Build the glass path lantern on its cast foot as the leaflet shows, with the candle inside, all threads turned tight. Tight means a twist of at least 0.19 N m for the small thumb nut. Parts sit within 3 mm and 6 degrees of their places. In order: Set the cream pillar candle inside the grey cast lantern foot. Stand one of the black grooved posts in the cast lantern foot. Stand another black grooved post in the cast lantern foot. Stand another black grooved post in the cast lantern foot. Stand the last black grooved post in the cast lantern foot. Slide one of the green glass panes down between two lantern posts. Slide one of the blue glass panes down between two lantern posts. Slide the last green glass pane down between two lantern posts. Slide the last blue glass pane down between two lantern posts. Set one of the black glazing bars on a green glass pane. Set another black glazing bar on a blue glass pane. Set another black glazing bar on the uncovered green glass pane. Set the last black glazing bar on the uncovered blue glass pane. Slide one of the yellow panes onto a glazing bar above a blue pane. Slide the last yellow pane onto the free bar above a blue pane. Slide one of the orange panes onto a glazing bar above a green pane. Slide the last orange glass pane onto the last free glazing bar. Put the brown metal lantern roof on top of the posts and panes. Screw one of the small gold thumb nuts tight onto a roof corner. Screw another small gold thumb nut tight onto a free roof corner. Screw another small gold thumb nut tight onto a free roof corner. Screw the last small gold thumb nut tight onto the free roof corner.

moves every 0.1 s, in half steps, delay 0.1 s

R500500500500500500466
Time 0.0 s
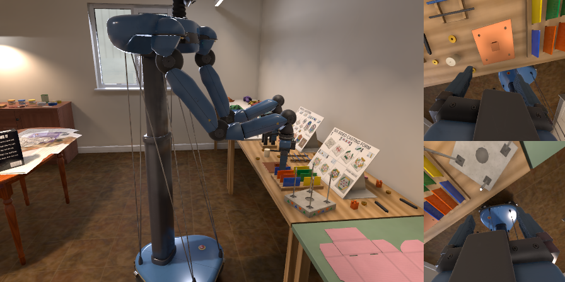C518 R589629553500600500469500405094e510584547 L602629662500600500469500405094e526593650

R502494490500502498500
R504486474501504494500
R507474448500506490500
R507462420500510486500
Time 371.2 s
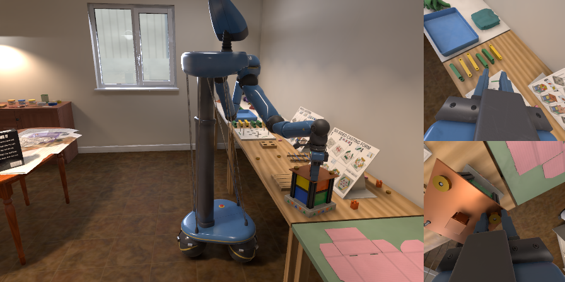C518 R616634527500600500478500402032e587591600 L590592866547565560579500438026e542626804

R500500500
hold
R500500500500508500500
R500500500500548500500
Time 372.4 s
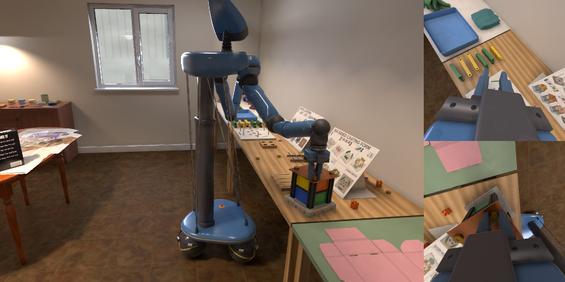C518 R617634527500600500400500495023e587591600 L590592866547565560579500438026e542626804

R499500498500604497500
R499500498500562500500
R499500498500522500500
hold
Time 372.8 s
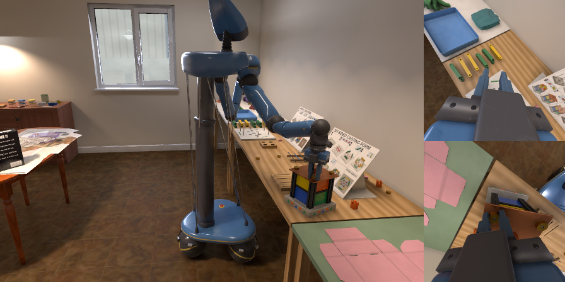C518 R617634527500600500426500567023e587590600 L590592866547565560579500438026e541626804

hold
R497500500500542500500
R497500500500584500500
R497500500500596500500
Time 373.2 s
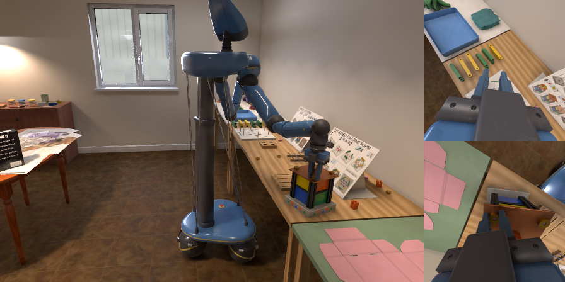C518 R617634527500600500437500577023e587590600 L590592866547565560579500438026e541626804

R498500501500590500500
R501500502500556500500
R501500502500520500500
hold
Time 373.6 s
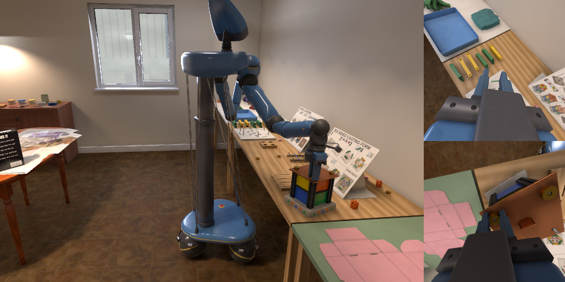C518 R616634527500600500491500600024e587590600 L590592866547565560579500438026e542626804

hold
R500500500500500500511
hold
hold
hold
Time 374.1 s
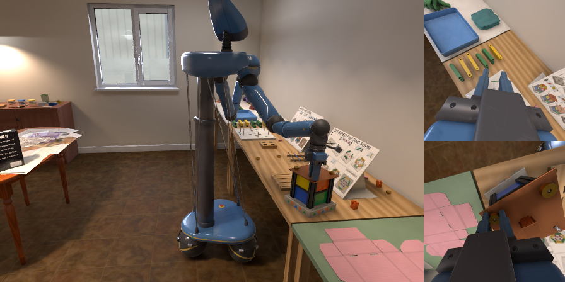C518 R616634527500600500493500600024e587590600 L590592866547565560579500438026e542626804

hold
R500498500
hold
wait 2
R500484500
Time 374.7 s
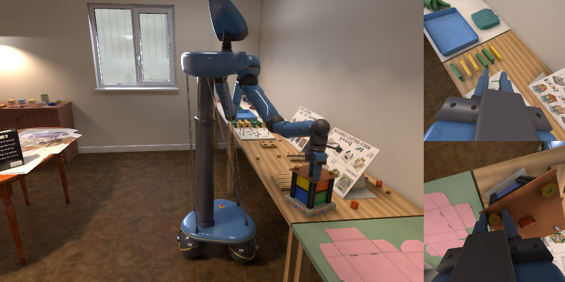C518 R616634527500600500493500600035e587590600 L590592866547565560579500438026e542626804

R500462500499500498500
R509436498489498491500
R519420497481498484507
R532422507483496477500
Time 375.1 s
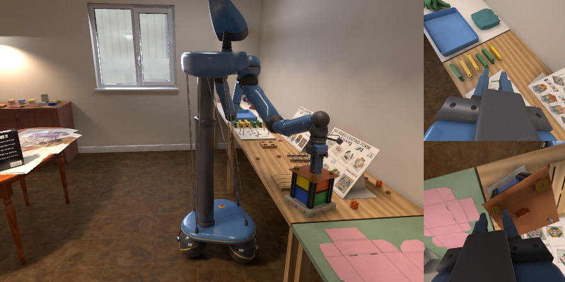C518 R618623527505600494492506599035e587591600 L590592866547565560579500438026e542626804

R550430518491490468500
R570438530500484460500
R586440539508478454500
R590432550512474450500
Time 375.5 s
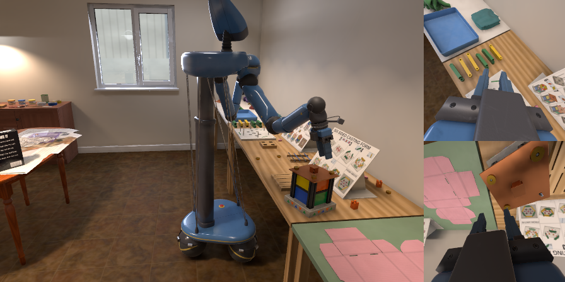C518 R631608532531595491486514598042e586593601 L590592866547565560579500438026e542626804

R583420560514472451500
R573410567514472451500
R561408571515470453500
R546414569515470459500
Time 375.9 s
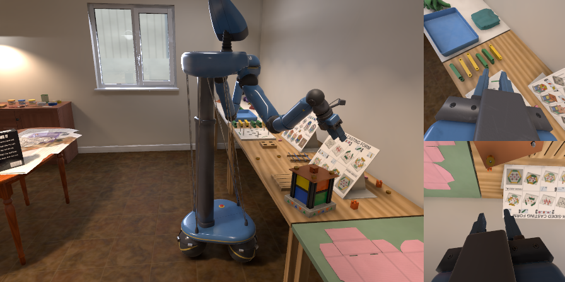C518 R648590545563577509470513595042e587591600 L590592866547565560579500438026e542626804

R534424561513474466500
R519444544508482475500
R509466526505488485500
R503486513
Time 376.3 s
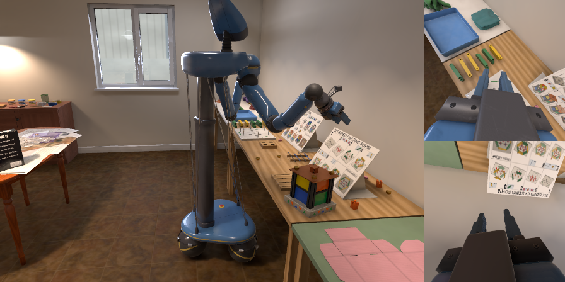C518 R654575557575560526458515589042e587590600 L590592866547565560579500438026e542626804

hold
R500500500502500499500
hold
hold
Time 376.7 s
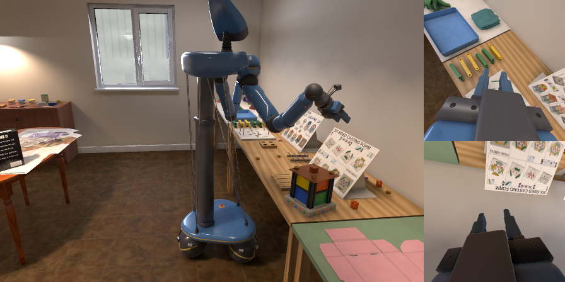C518 R655574558576558528456514589042e587590600 L590592866547565560579500438026e542626804

B499499502
B497496505
B494493508
B491490511
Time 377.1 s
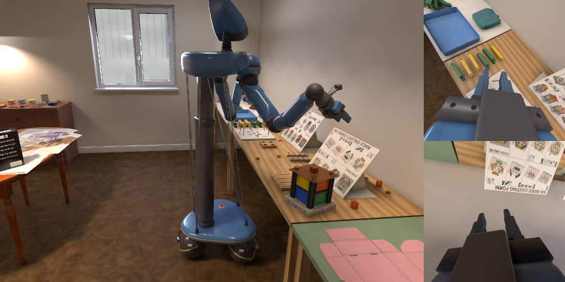C518 R656574558576558529456514588042e587590599 L588592866546565560579500439026e541626803

B489488514
B487485517
B485482520
B483480523
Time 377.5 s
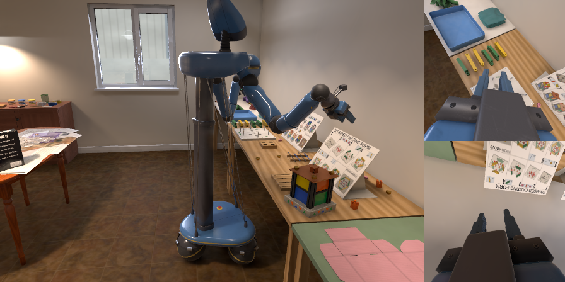C518 R661574557575558532452514586042e590590596 L578592861544565563582500443026e535626797

B481478526
B479476528
B477473530
B476471532
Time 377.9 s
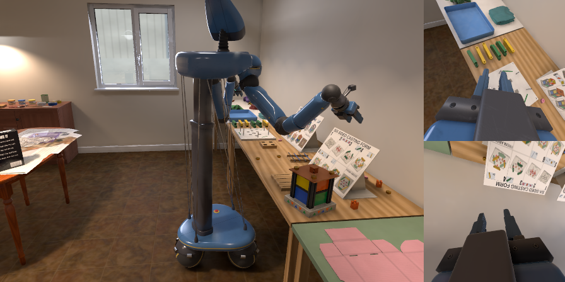C518 R669574557572558538444514582042e595590589 L562592852538565566587500450026e524626786

B474469535
B473468537
B472467538
B471465539
